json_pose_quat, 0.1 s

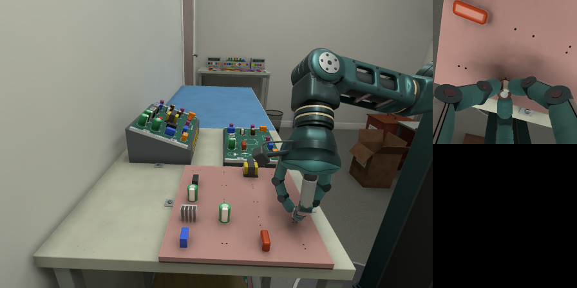R 405 -34 818, 0 -1 -100, -58 -81 1, 11, tips 0 -14 152, 11 7 152, -12 7 152. Base. Camera 696 234 1100, -38 -83 -40, -91 41 3
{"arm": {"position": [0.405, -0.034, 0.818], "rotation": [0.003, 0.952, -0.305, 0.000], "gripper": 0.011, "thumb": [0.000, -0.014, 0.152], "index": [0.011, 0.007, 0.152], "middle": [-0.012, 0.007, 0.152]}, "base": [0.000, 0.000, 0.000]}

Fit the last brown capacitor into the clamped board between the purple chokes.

{"arm": {"position": [0.401, -0.045, 0.840], "rotation": [0.000, 0.964, -0.263, 0.023], "gripper": 0.000, "thumb": [0.000, -0.007, 0.148], "index": [0.002, 0.000, 0.146], "middle": [-0.003, 0.002, 0.147]}}
